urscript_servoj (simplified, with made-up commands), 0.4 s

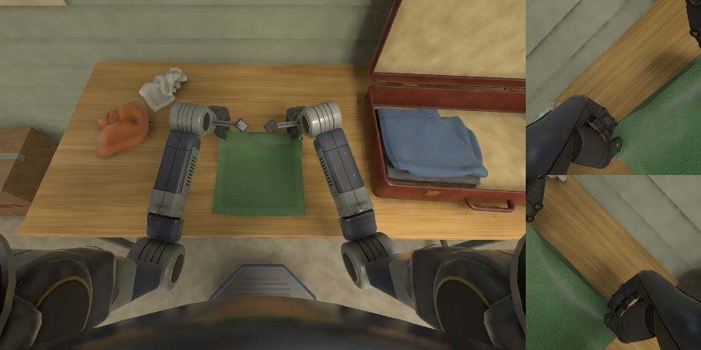R joints -1 20 -17 88 0 -70 10, 543 -89 885, 0 0 -100, 99 15 0, 2, tips 16 42 123, 20 58 125, 3 58 125, -13 54 122, -28 54 109. L joints -2 19 -10 89 1 -70 4, 545 119 885, 0 -1 -100, -99 15 0, 1, tips 16 -44 122, 20 -61 125, 4 -59 124, -13 -55 122, -27 -57 109. Torso joints 655. Base. Head 0 63. Camera 97 0 1496, 45 0 -89, 0 -100 0
right: servoj([-0.0240, 0.3471, -0.2884, 1.5308, -0.0075, -1.2243, 0.1739])
right: rq_move(251)
right: set_thumb([0.016, 0.042, 0.123])
right: set_index([0.020, 0.058, 0.125])
right: set_middle([0.003, 0.058, 0.125])
right: set_ring([-0.013, 0.054, 0.122])
right: set_little([-0.028, 0.054, 0.109])
left: servoj([-0.0290, 0.3247, -0.1714, 1.5489, 0.0229, -1.2179, 0.0656])
left: rq_move(252)
left: set_thumb([0.016, -0.044, 0.122])
left: set_index([0.020, -0.061, 0.125])
left: set_middle([0.004, -0.059, 0.124])
left: set_ring([-0.013, -0.055, 0.122])
left: set_little([-0.027, -0.057, 0.109])
set_torso([0.655])
set_base([0.000, 0.000, 0.0000])
set_head([0.0003, 1.0986])

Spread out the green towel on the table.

right: servoj([-0.0280, 0.3092, -0.2922, 1.6901, -0.0208, -1.3515, 0.1782])
right: rq_move(255)
right: set_thumb([0.019, 0.067, 0.111])
right: set_index([0.020, 0.042, 0.119])
right: set_middle([0.004, 0.049, 0.121])
right: set_ring([-0.013, 0.053, 0.121])
left: servoj([-0.0327, 0.2839, -0.1746, 1.7123, 0.0121, -1.3456, 0.0731])
left: rq_move(255)
left: set_thumb([0.019, -0.063, 0.112])
left: set_index([0.020, -0.045, 0.119])
left: set_middle([0.004, -0.054, 0.122])
set_base([0.000, 0.000, 0.0001])
